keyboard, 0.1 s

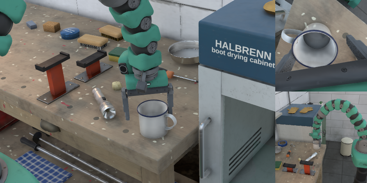R -23 705 1084, -1 100 -1, -100 -1 -9, 110. Camera 769, -4 50 86, 100 8 0

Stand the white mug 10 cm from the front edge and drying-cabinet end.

> d4 r7 w1 q1
